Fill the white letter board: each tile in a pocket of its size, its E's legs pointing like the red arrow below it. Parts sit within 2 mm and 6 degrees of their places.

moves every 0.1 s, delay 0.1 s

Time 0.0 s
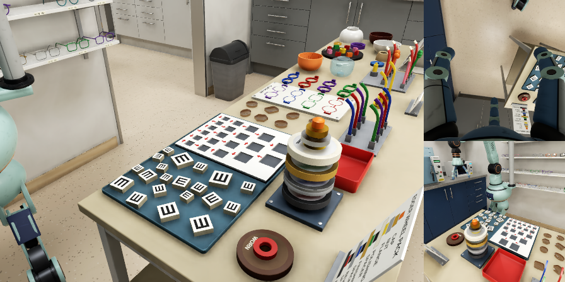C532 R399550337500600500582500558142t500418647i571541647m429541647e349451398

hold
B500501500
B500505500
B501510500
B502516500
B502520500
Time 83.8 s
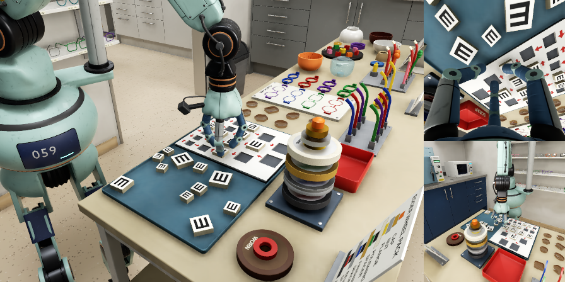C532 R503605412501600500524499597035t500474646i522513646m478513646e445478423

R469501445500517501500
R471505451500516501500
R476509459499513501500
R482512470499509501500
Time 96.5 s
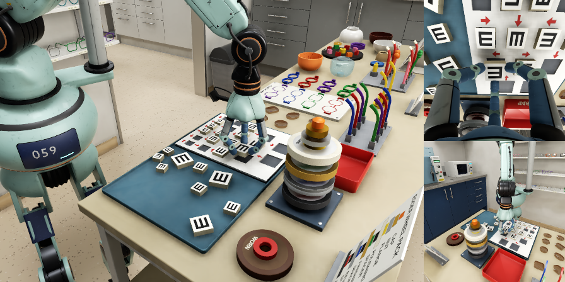C532 R520610421499600500591500541035t500473647i525515647m482511645e456489429

R501505500
hold
hold
hold
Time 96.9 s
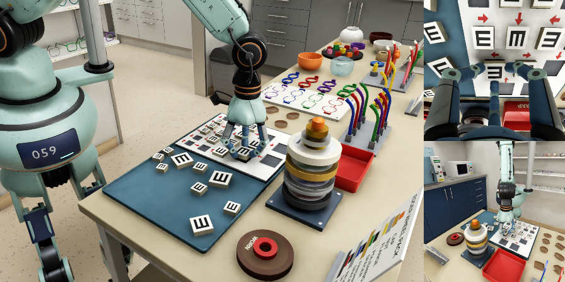C532 R520611421500600500591500541035t500473647i525515647m482511644e456489428

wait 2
R499502499500501500500
R499504499500502500500m505497498
R500505500500502500500
R500504500t500508497i492492497m503498499
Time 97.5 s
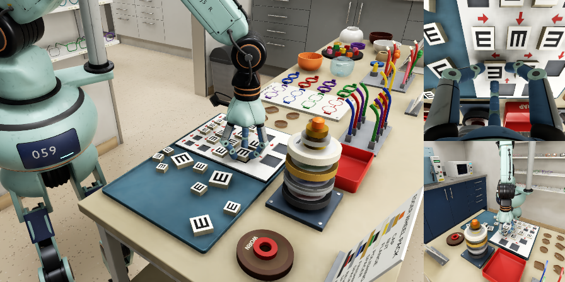C532 R520612421500600500592500539035t500473647i525515647m482511645e457490428

R500503500t500503499i497497499m501499500
R500502500t500499500i501500500m499500500
Rt500497500i503501500m497501500
R500499500t500495500i504502500m496502500
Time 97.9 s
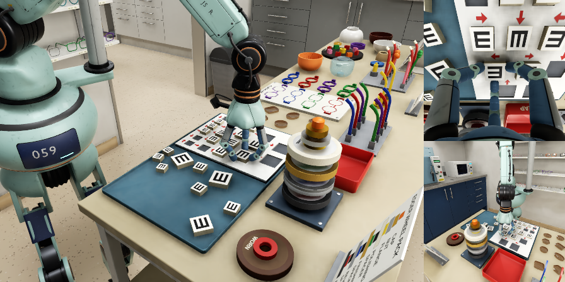C532 R520613421500600500592500539039t500471647i526516647m481511645e457491428

Rt500493500i507503500m491505501
Ri504502500m491505502
Rt500497500i501500500m493504501
hold
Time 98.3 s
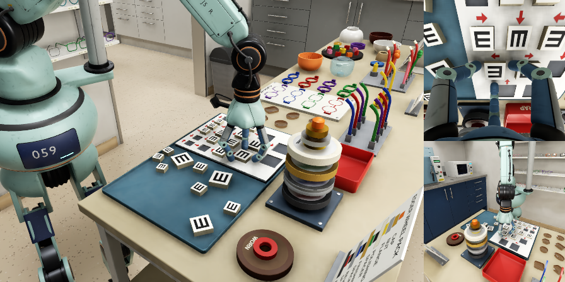C532 R520613421500600500592500539054t500464647i532518647m472516646e457490428

R500499500t500501500m498501500
R500497500
R500494500
R500490500
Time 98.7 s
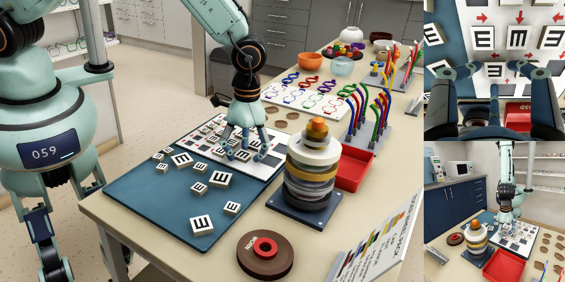C532 R520611421500600500592500539054t500465647i531518647m470517646e456490428

R499487499t500498500i501501500m498501501
R496486495500502500500
R492488489500503500500m498501500
R485493479500505500500
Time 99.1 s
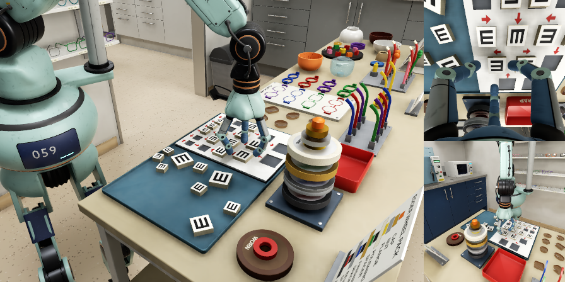C532 R518606419500600500593500537057t500463647i531518647m469518647e453486427

R479497471500508500500
R476503466500510501500
R476508465500510501500
R481512473499507500500
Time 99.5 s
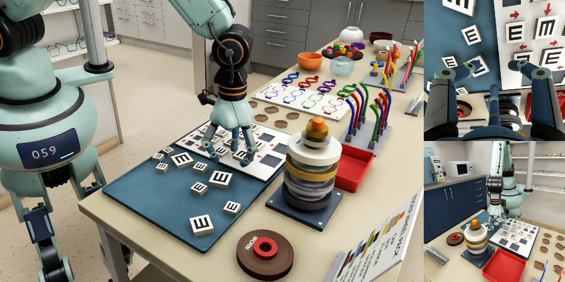C532 R509607405500600500597500524057t500463647i531518647m468518647e449483420

R486512482499505500500
R493510491
R498507497
hold
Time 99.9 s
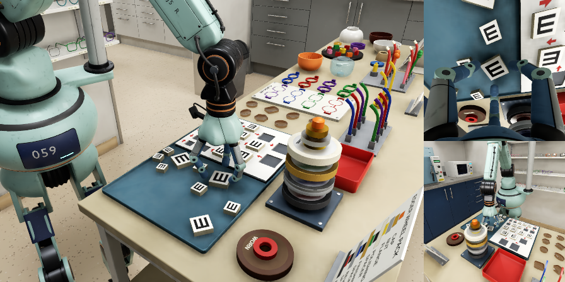C532 R505611400500600500598500520057t500463647i531518647m468518647e449484417

R500501500
hold
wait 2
R500503500
R500506500
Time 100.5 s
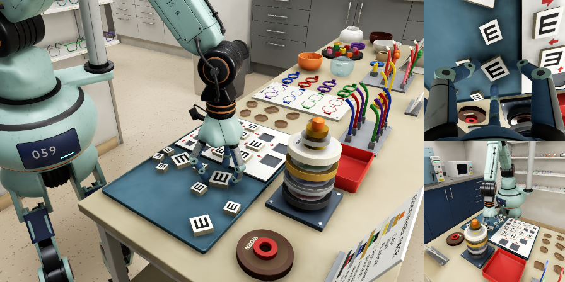C532 R505612400500600500598500520057t500463647i531518647m468518647e449485417

R500507500
R500506500t500506500i495497500m504498500
R500504500
R500502500t500506500i495497500m504498500
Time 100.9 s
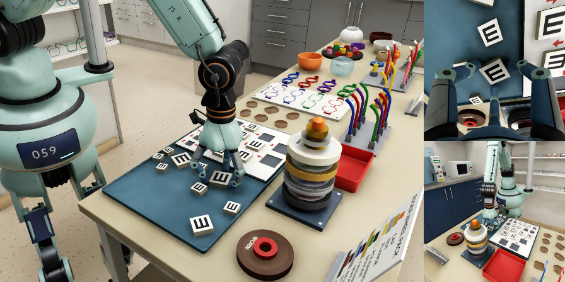C532 R505614400500600500598500520051t500467647i528517647m470517647e450486417

Rt500502500i499499500m501499500
Rt500505498i496497498m505497498
Rt500508497i491495497m509494497
Rt500510497i489494496m511493496
Rt500509497
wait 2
R500497500m510492496
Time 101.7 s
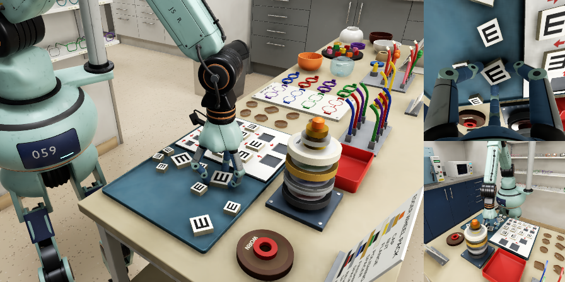C532 R505615400500600500598500520046t500470646i525515646m472517646e450487417

R500493500
R500488500
R500485500
R503484502500497500500
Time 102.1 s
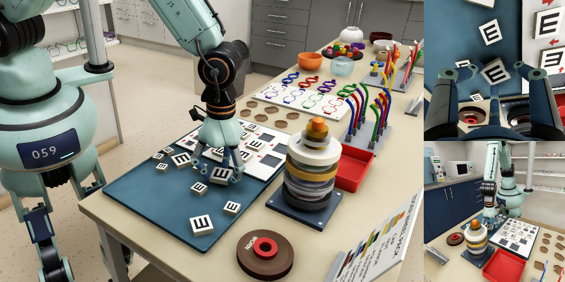C532 R505610400500600499598500520046t500469646i525515646m472517646e448484417

R507486504501492500500
R514490507501485500500
R520495511500478500500
R527499515500470500500
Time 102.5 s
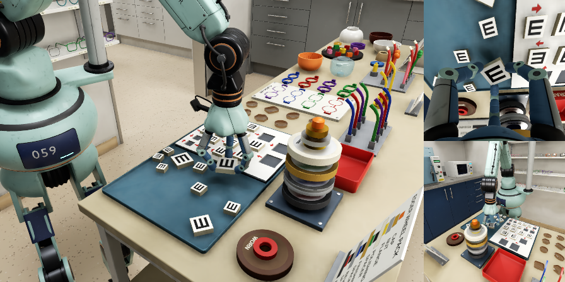C532 R510605403500600500591500541046t500469646i525515646m472517646e449484420

R533500517500464500500
R536500519500461500500
R536501520500460500500
R533501518500462500500
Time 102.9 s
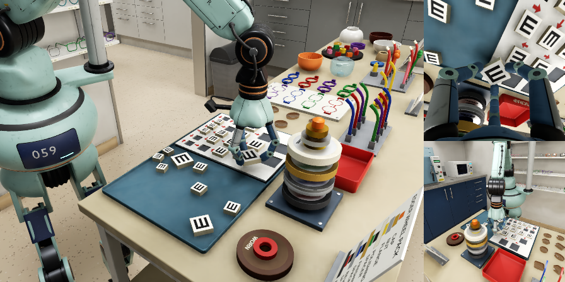C532 R523605410499600500561501580046t500469646i525515646m472517646e455489423

R529502515501467499500
R523504512501474499500
R516507509500482499500
R509508505500489500500
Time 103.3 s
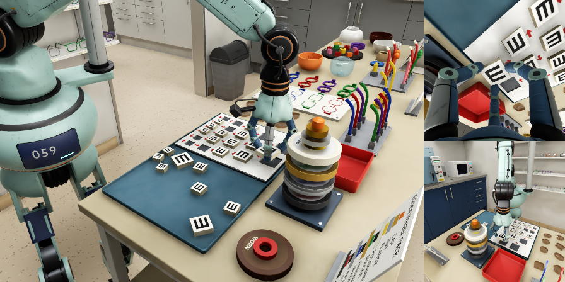C532 R535607416500600500520500598046t500469646i525515646m472517646e461498427

R505508502500495500500
R501508501
R500505500
hold
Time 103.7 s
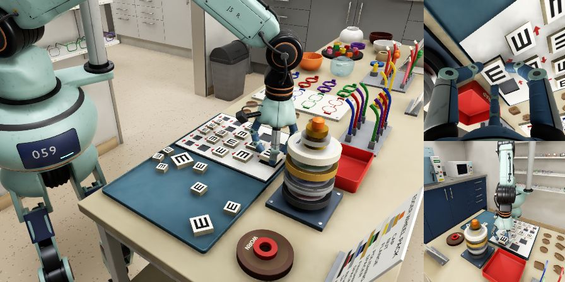C532 R537610417499600500513500599046t500469646i525515646m472517646e463502428

hold
R500500500
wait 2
R500502500
R500505501500499500500
R500506501
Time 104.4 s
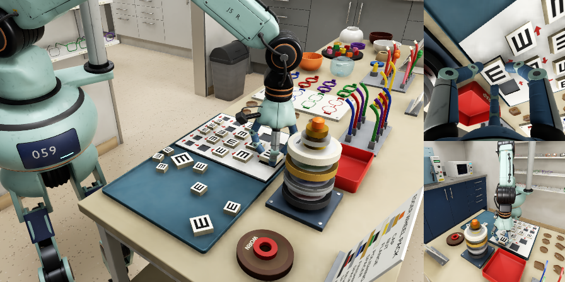C532 R537611417500600500513500599046t500469646i525515646m472517646e464503428

R500505500t500507498i494496498m508494498
R499503500t500502499i498499499m503498499
Rt500499500i501501500m499501500
Rt500497500i503502500m497501500
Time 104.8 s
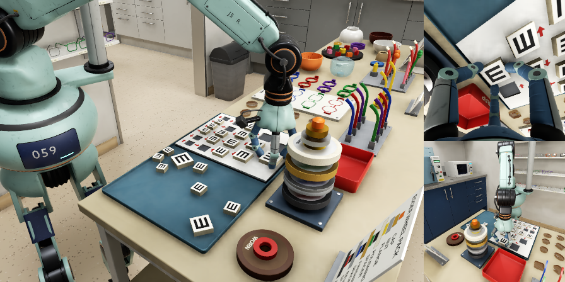C532 R536613418500600500512500599047t500468646i526515646m471517646e464504428

R500499500t500495500i504502500m496502500
Rt500493500i506503500m495503500
Rt500496500m498501500
hold
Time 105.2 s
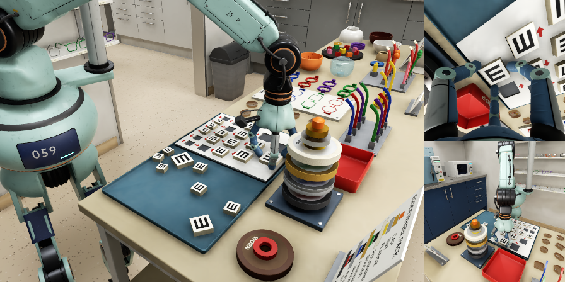C532 R536613418500600500512500599058t500462647i531518646m467520646e464503428

hold
R500497500
R500493500
R500490500
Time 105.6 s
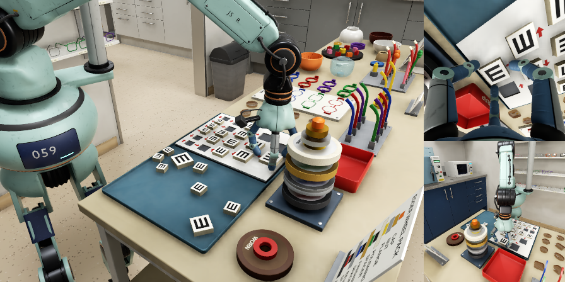C532 R537612417500600500512500599060t500462647i533519646m467519646e464502428

R500487499t500506500i495497500m505497500
R497486495t500501500i499499500m501499500
R493488489500499500500t500505499i494496499m506496499
R486492481500498500500t500505500i496498500m504498500
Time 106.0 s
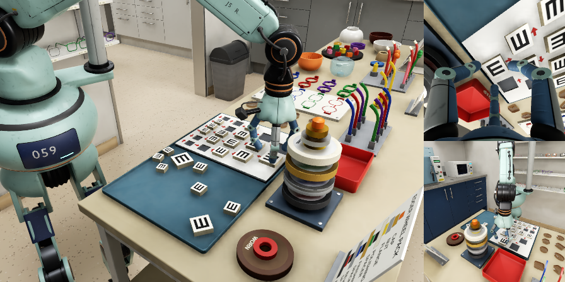C532 R536606416500600500512500599055t500465647i530518646m469518646e461499427

R481496472500498500500t500505500
R475499463500497500500t500504501i497498501m503498501
R470500457500497500500t500503500i497498500m503498500
R468500454500497500500t500503499i496497499m504498499
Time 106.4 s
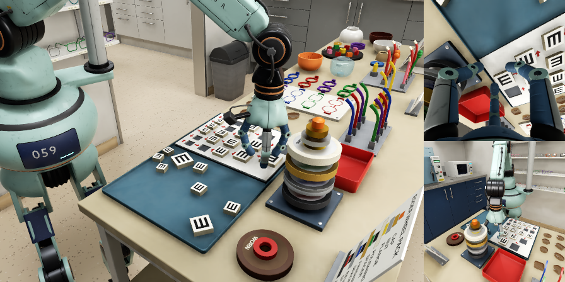C532 R526605402500600500508500600044t500470647i526515647m473515647e455493419

R469502455500496500500t500501500i499499500m502499500
R472505459500496500500t500503499i497498499m503498499
R477509466t500506499i493496498m507496498
R483511475499498501500t500500501i501500500m500500501
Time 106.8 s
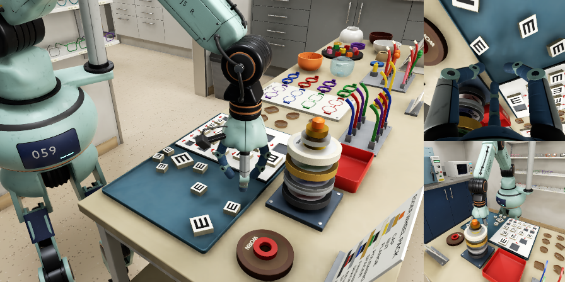C532 R514606384501600501503499600037t500473646i523513646m477513646e450491410

R488512483t500498501m498501501
R494510492
R498507497500500500500
hold
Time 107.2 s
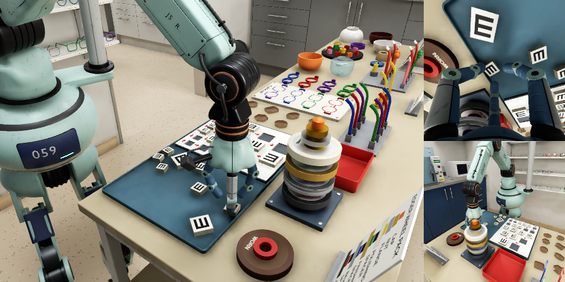C532 R509611377500600500501500600038t500473647i524513646m477514646e449493407

R500501500
hold
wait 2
R500503500
R500506500
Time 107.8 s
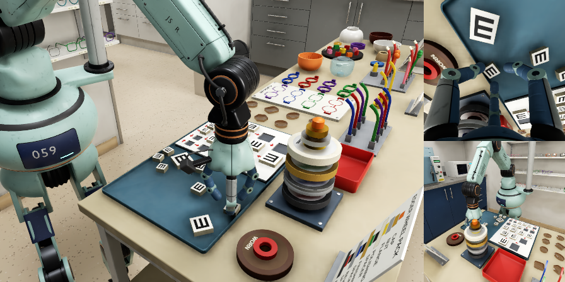C532 R509612377500600500501500600039t500473647i524513646m476514646e450493407

R500507500
R500506500t500506500i496498501m505497500
R500504500t500512500i491495501m510494500
R500502500i490495500m510494500
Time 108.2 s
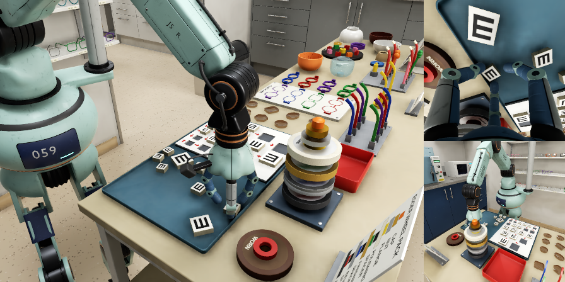C532 R509614377500600500501500600035t500475647i523513647m478513647e450495406

Rt500501499i498499499m501499499
Rt500503497i498499497m505496496
Rt500507495i495497496m509493494
Rt500509496i493496496m510492495
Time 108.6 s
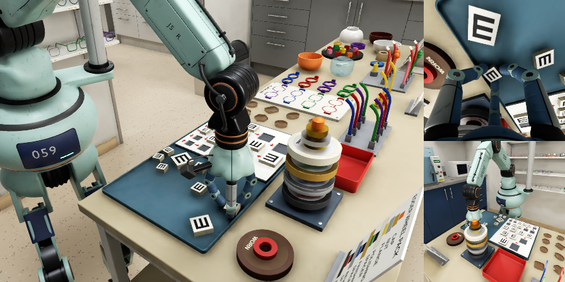C532 R509615377500600500501500600026t500478647i516509645m481512646e450495406

hold
R500500500t500509497m509491495
Rm509490495
hold
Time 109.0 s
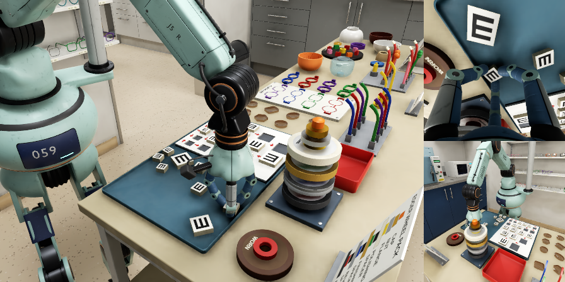C532 R509615377500600500501500600023t500479646i514508644m482513646e450495406

hold
R500497500
R500493500
R500488500m508489495
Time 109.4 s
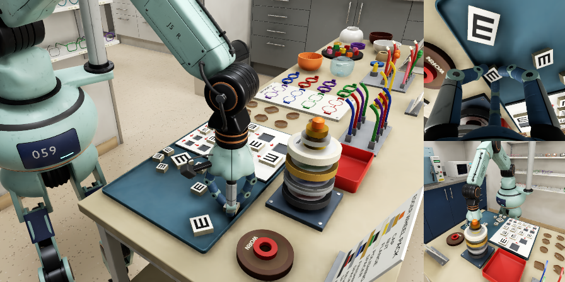C532 R509613377500600500501500600023t500479646i514508644m482513646e450494407

R500485501
R500485506500503500500
R501487512500508500500
R501492523500515500500
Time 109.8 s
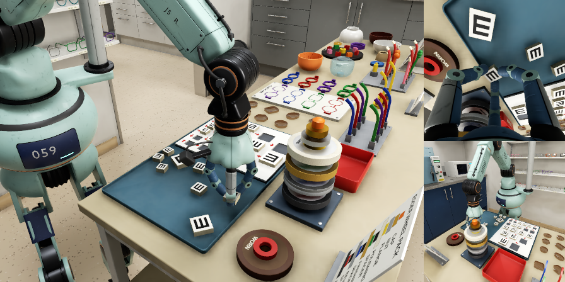C532 R509607380500600500507500600023t500479646i513508644m481512646e448490409

R502496534500521500500
R503498547500529500500
R504499555500535500500
R504500561500538500500
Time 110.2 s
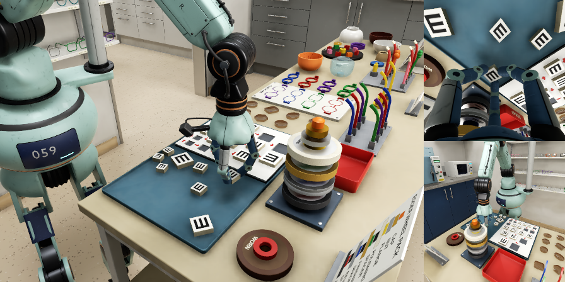C532 R510606399500600499547500588023t500479646i513508644m481512646e449484418

R504500562501539500500i497499499m508489495
R504500561501540500500
R503500562501541500500
R504500563501540500500
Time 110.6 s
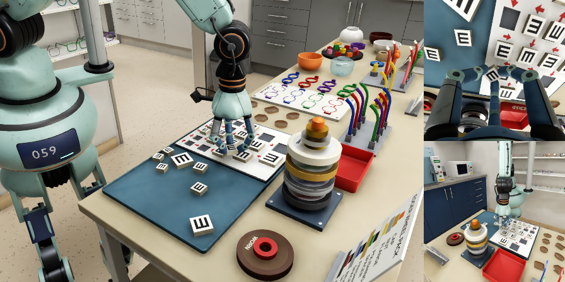C532 R512606426500600500588500547023t500479647i513508644m481512646e451481431

R504500561500539500500
R503501556500537500500
R503501551501533500500
R503504539501525500500
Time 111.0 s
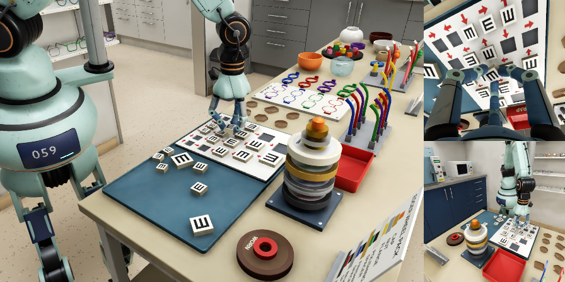C532 R513606451500600499600500494023t500479647i513508644m481511646e453481443

R502507528501518500500
R501509515501511500500
R500508506500505500500
R500507502
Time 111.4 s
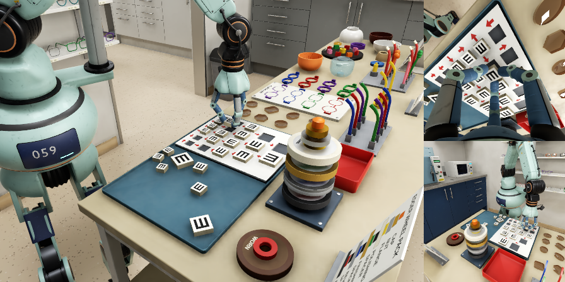C532 R514610459500600500597500476023t500479647i513508644m481511646e455483448

R500505500
Ri499498499m508488495
R500501500
hold
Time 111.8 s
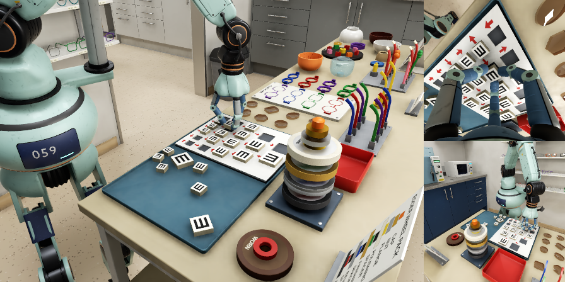C532 R514611459500600500597500476023t500479647i513508644m481511646e456484448

hold
hold
R500500500500497500500
R500501500500495500500
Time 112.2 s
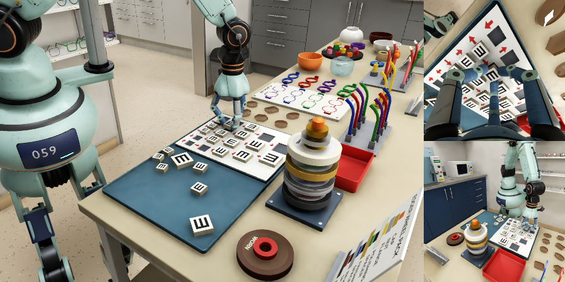C532 R514611460500600500597500478023t500479647i513508644m480511646e456484448

R500503500
R500504500500498500500
R500504500
R500503500t500507497i499499500m507492497
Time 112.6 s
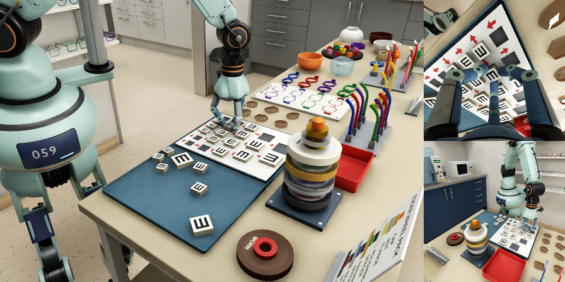C532 R514612460500600500598500481023t500479647i513508644m480511646e456485448

R500502500t500502499i499500500m502497499
Rt500499500i501501500m499500500
Rt500497500i503502500m497501500
R500499500t500495500i505503500m496502500
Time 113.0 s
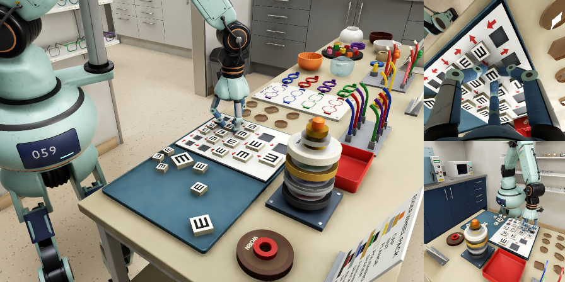C532 R514613460500600500598500481027t500476647i514508644m479512647e457486448

Rt500494500i507504502m495503500
Rt500496500i507504502m497502500
Rt500499500i506503502m499501500
Rm501500500
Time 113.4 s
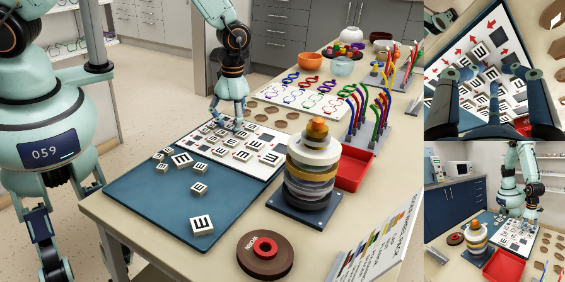C532 R514613460500600500598500481039t500471647i521512645m475514647e457485448

hold
R500497500i502501501
R500493500
R500489500
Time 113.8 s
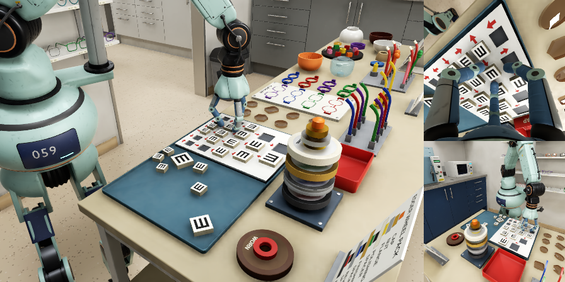C532 R514611460500600500598500481040t500472647i524514647m476514647e456485448

R499487499t500498500i502501500m499501500
R497486494
R494488488
R490492477500499500500
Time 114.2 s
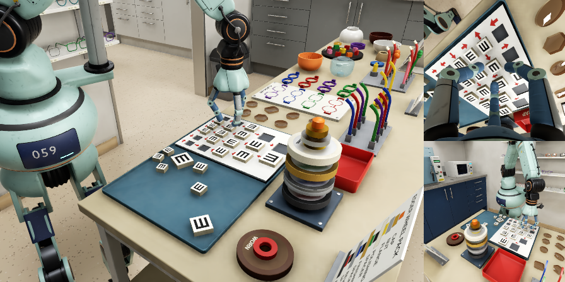C532 R512606457500600500598500481043t500470647i526515647m475515647e453480446

R486497466
R482499455500498500500
R478500448500497500500
R476500445
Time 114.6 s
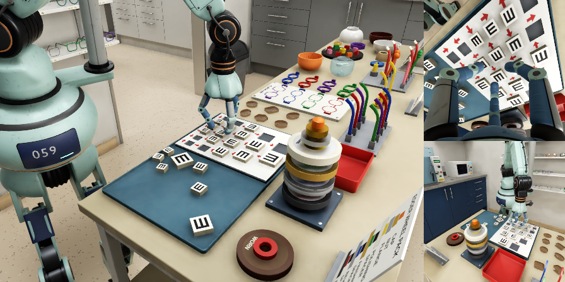C532 R505605438500600500599500485043t500470647i526515647m475515647e448476436

R477502445500498500500
R479506451500498500500
R483509458500498501500
R487511469
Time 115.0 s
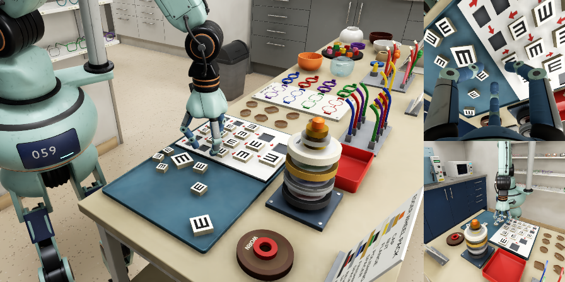C532 R496607417500600501599500487043t500470647i526515647m475515647e444475425

R492511480499499500500
R496510490
R498507497
R500503500
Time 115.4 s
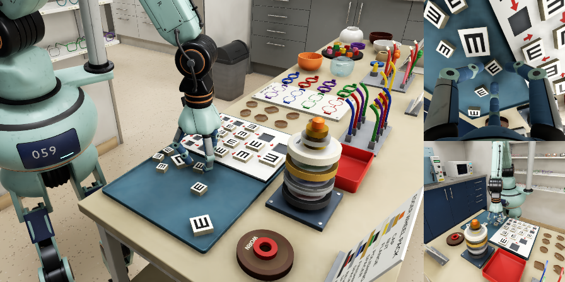C532 R493611411500600500599500488043t500470647i526515647m475515647e444478421

R500501500
hold
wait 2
R501503500
R501506500
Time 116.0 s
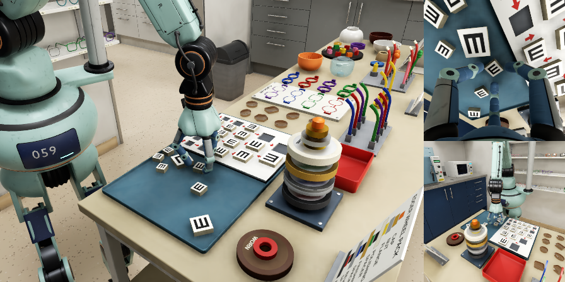C532 R493612411500600500599500488043t500470647i526515647m475515647e445478421

R500507500
R500506500t500506500i496498500m505497500
R500504500
R500502500t500506500i496498500
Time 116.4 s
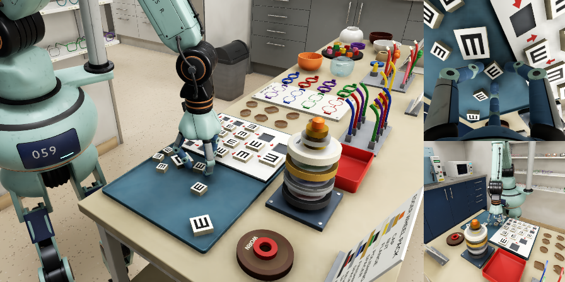C532 R494615411500600500599500488039t500473647i524514647m477514647e446480421

Rt500505500i496497500m505497500
Rt500504500i496497500
Rt500502499i498499499m502498499
Rt500505498i495497498m506496497
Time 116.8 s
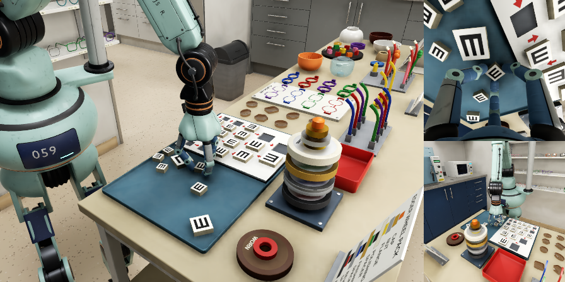C532 R494615411500600500599500488030t500478647i521512647m480512647e446480421

Rt500508496i491495495m510494494
Rt500509496i489494495m511494494
Rm510494495
Ri490495496
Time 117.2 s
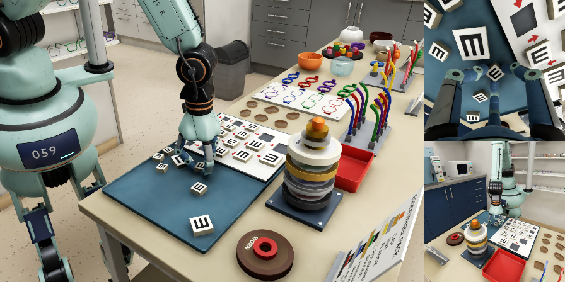C532 R494615411500600500599500488027t500479646i520511646m482511646e446480421

hold
R500497500
R500493500
R500488500
R500486501
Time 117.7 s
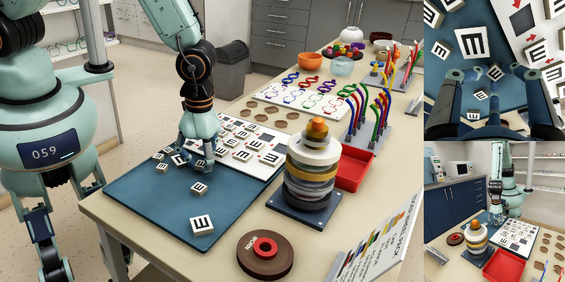C532 R494612411500600500599500488028t500479646i520511646m482511646e445478421

R502485505500501500500
R506487512500502500500
R511491523500503500500
R516496534500504500500
